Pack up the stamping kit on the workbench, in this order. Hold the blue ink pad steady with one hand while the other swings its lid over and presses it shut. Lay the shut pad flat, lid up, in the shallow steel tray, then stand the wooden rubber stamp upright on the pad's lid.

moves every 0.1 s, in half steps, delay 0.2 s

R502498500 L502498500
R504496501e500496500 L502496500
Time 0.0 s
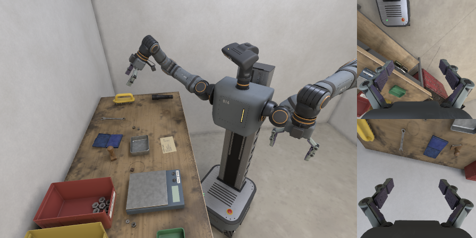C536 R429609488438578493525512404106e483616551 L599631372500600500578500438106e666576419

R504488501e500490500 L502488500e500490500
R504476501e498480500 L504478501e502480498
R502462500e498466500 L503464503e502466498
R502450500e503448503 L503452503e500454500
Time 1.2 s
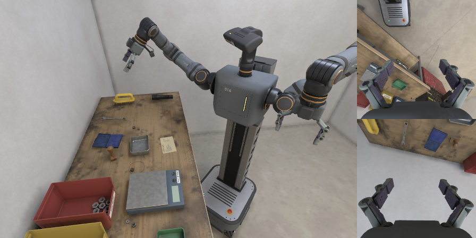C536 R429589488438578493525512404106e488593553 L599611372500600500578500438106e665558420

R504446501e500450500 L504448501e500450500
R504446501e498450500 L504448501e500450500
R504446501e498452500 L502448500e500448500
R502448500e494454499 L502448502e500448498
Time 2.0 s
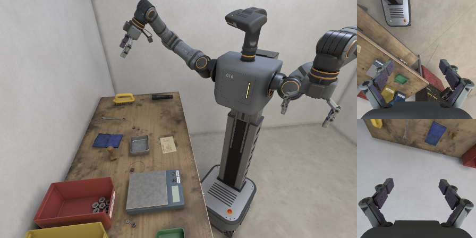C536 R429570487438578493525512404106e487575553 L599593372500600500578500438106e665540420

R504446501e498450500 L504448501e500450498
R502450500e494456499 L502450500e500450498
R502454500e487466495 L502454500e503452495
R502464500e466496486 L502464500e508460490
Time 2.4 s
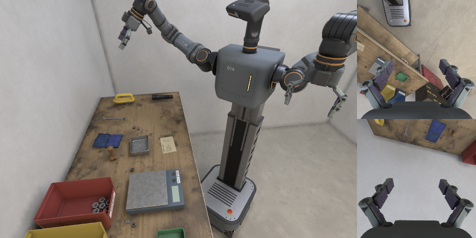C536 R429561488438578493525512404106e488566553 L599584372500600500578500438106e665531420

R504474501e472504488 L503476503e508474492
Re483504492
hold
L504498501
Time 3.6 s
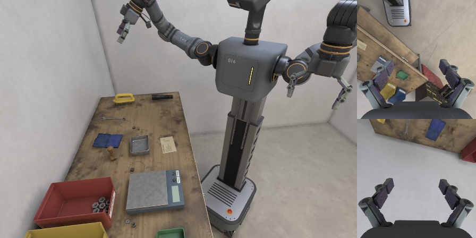C536 R429555488438578493525512404106e483563551 L599578372500600500578500438106e666523419

L498498481502498511500
L497500475501498513500
L494502470503496515500
L493504466502496517500
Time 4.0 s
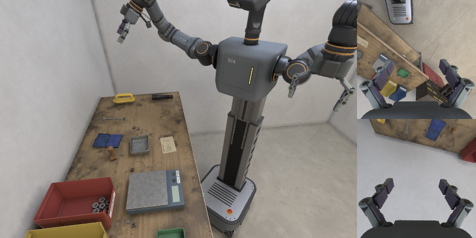C536 R429555488438578493525512404106e483563551 L599578370495600501578504438106e668526415

L494506462504494519500
L493508459505494522500
L490512455507492524500
L487518450507490524500
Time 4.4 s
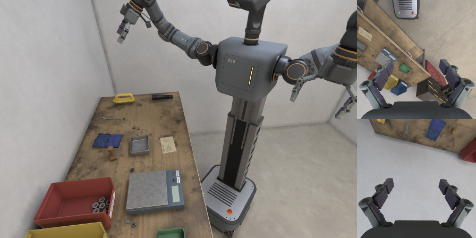C536 R429555488438578493525512404106e483563551 L597579363485599503579514440106e673534407

L483524447509488525500
L479532446512488527500
L475538445514486528500
L471546446518484529500
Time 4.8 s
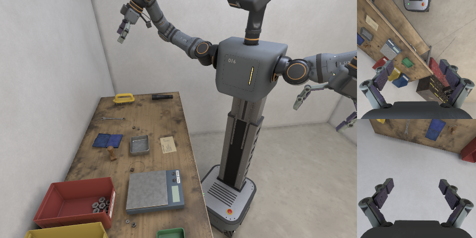C536 R429555488438578493525512404106e483563551 L594582354470595507579529446106e676549395

L467554447521482525500
L458564450525482526500e470622450
L453572455527480525500e458620458
L443578463530480523500
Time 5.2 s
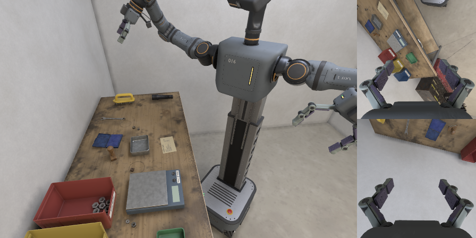C536 R429555487438578493525512404106e483563551 L589591344453587514577549459106e675572382

L435584471532480522500
L427590480534482520500
L418594490537484517500
L409594502540484515500
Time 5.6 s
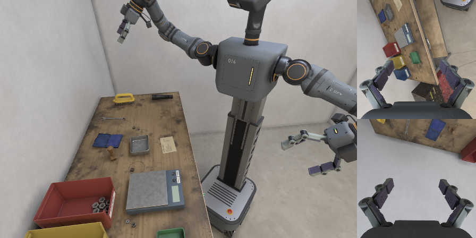C536 R429555487438578493525512404106e484562551 L578605337439576524573565479106e666595375

L402594515543486512500
L398592526545486510500
L392588533546488506500
L389584539549486503500
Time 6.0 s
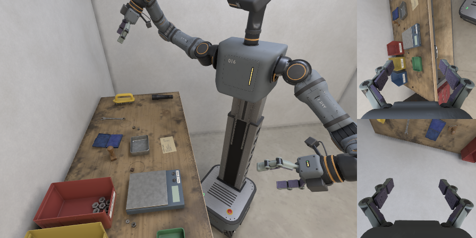C536 R429555487438578493525512404106e484562551 L562622337430562536567574503106e650618375

L386582542553486500500
R502500502 L385580546557484494500
L382576552559484491500
L383572558561486485500
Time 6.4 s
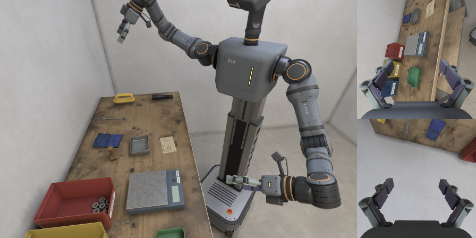C536 R429555488438578493525512404106e484562551 L542638344426548547565570531106e630633380

L385568566561490483500
L391562574558494478500
L398554582554496477500
L407544586548500478500
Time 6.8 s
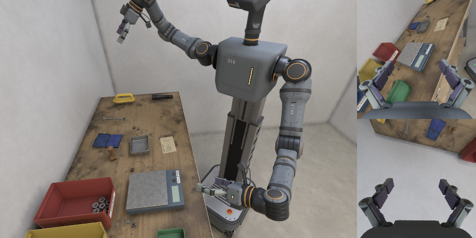C536 R429555488438578493525512404106e484563551 L521651354426534558567547558106e610640388

L417534586542502479500
L429526580535504481500
L443520573531504482500
L455514564524504485500
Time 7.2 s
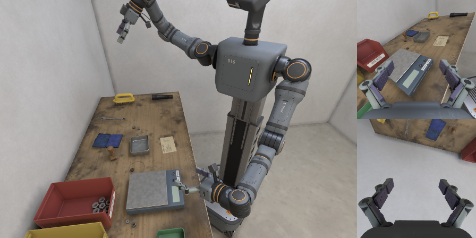C536 R429555488438578493525512404106e484563551 L504659369431525567572518567106e595640395

L468508550517504487500
L480504536510504492500
L491500521
hold
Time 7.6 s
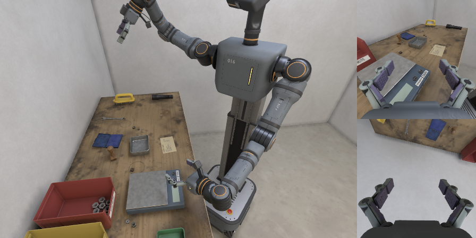C536 R429555488438578493525512404106e484563551 L495662380435522573575502567106e587639399

L504498501502500500500
hold
hold
L502498500
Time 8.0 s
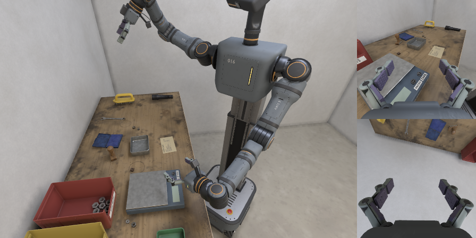C536 R429555488438578493525512404106e484562551 L494662382435521573575500566106e586639400

R502500498498500500500
R492510488491502496500
R473530465476506487500
R448562437459514472500
R425600412440524456500 L502498500
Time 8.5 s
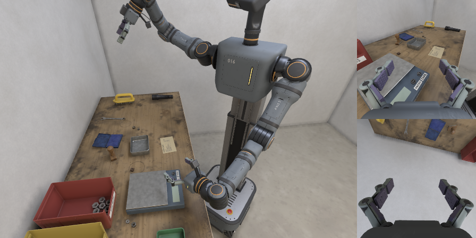C536 R428556487438578492525510404106e483563551 L494662382435520574575500566106e585638400

R409640394427538441500e444580447
R401682386419554424500e446604439
R402724390419572412500e460616440
R414762407424588401500
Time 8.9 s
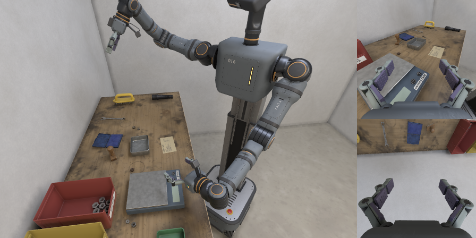C536 R417571474455585473511475404106e475573544 L494662382435521573575500566106e585639400

R433794432433600397500
R459810462447604396500
R485806493462602403500
R511780515476594417500
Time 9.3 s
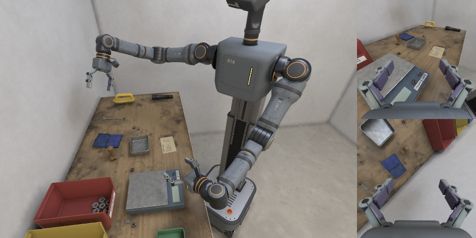C536 R402607458483585449455448428106e470594533 L494662382435521573575500566106e586639400

R527734526486578433500
R531668527492558453500
R524596520498534473500
R514540511
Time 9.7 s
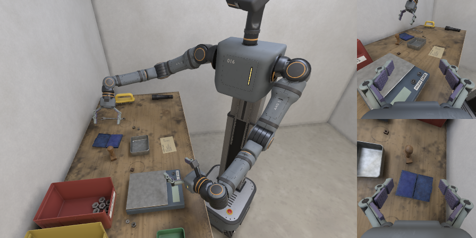C536 R399664456496577436402484487106e475615529 L494662382435521573575500566106e586639400

hold
hold
R504496501500500500500
hold
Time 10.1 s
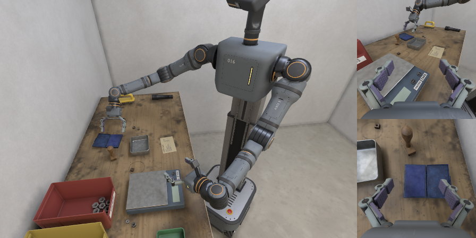C536 R402677459495576436400496502106e478619528 L494662382435520574575500566106e586639400

R502500498500500500491
R502508492
R502518484500500500481
R502530480
R502536482
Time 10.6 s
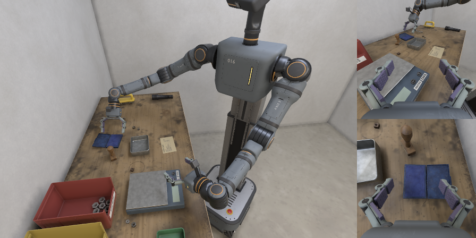C536 R402678458496577436400496502104e478620527 L494662382435521574575500566106e586639400

R505536489
R505528497
R504518501
R504508501
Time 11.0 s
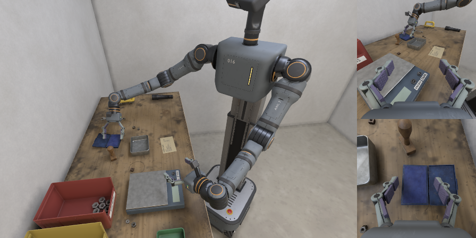C536 R401685455496576436400496502087e478624522 L494662382435521573575500566106e586639400

hold
R504498501
hold
R504498501500500502475
hold
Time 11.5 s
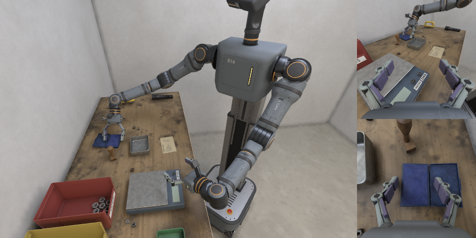C536 R402687455496577436400496502087e479625520 L494662382435520574575500566106e586639400

hold
hold
hold
hold
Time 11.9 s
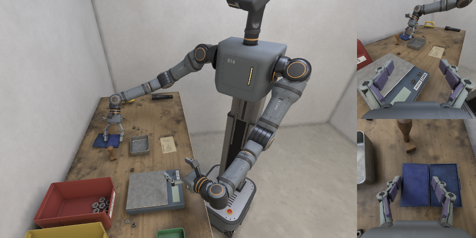C536 R402687455495576436400495502076e479625520 L494662382435520574575500566106e586639400

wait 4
R506496501
hold
R506494501
hold
hold
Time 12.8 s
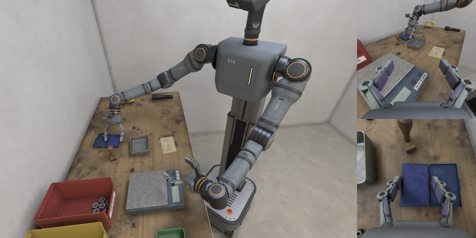C536 R402687455495576436400495502076e479625521 L494662382435520574575500566106e586639400

hold
R504486501
R504472501
R504452501
R504434499500496500500
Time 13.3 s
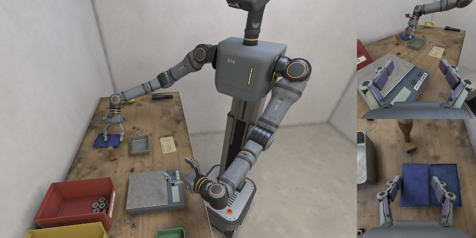C536 R402686455495576436400496502076e479625521 L494662382435520574575500566106e586639400

R506412491496486499500
R512398482492474500500
R533398462487464501500
R558410450487460501500
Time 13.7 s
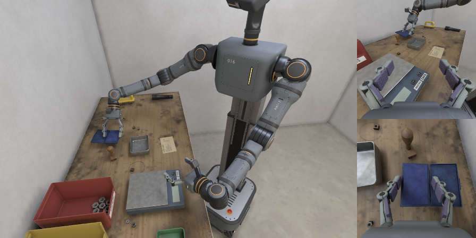C536 R402676455497576435400496500076e478621525 L494662382435520574575500566106e586639400

R582430434488460499500
R597444432488464497500
R606460427488466497500
R610472428490470498500
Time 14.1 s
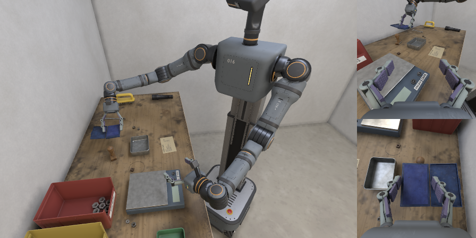C536 R410661447511572431403494478076e475618525 L494662382435520574575500566106e586639400

R612482429492472498500
R613488427493476496500
R614494429493478496500
R614498429493478496500
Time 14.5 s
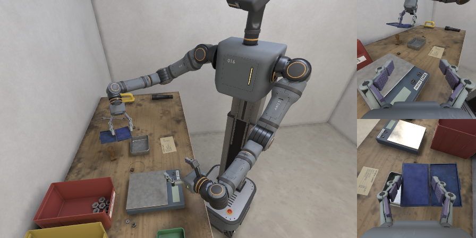C536 R425656435524568431408494462076e477621524 L494662382435520574575500566106e586639400

R614500431495480497500
R614502429495480497500
R614506431495482497500
R614510431494482499500 L504496501500500500482
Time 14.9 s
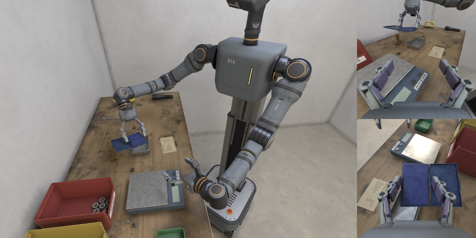C536 R447655421535565433414493449076e482629519 L494662382435520574575500566106e586639400

R609512436494484499500 L506492501498500500500
R601512441497486497500 L505488503
R580510454497490497500 L505490503
R556506468498492498500
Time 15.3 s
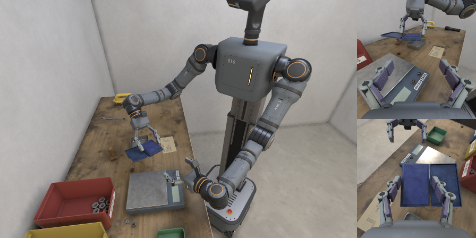C536 R466657409543562435420493440076e491640509 L494662382435521573575500566105e586639400

R530504484
hold
hold
hold
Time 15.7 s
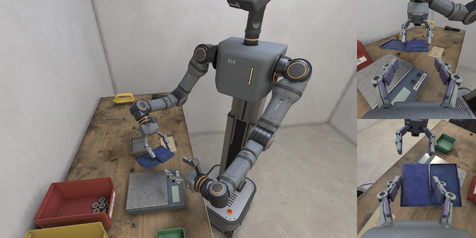C536 R478659402548561437423493436076e498645501 L495661382435521573575500566088e586639401

hold
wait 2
L506496501
hold
L506496501
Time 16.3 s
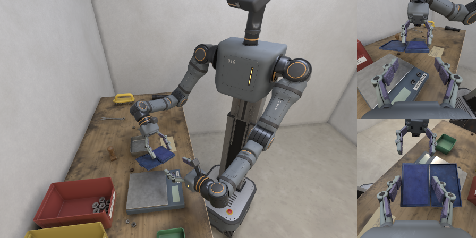C536 R478659402548561437424493436076e499645501 L495661382435521573575500566088e586639401

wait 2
L495500511
L487502524500500500497
L478506536
L475506539
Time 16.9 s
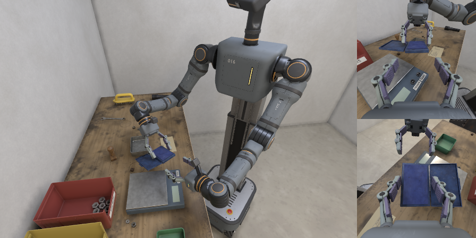C536 R478659402548561437424493436076e499645501 L495660382435521573575500566088e586639401

L475508538502500500497
L478506532
L485504523
L491502514
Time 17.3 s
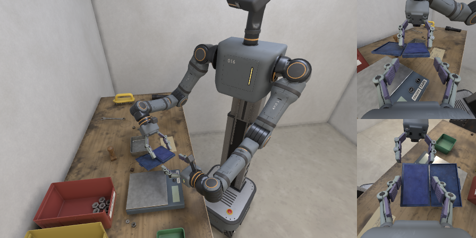C536 R478659402548561437424493436076e499645501 L490662389436521574575500566085e584640405

L495500511
hold
hold
L503498507
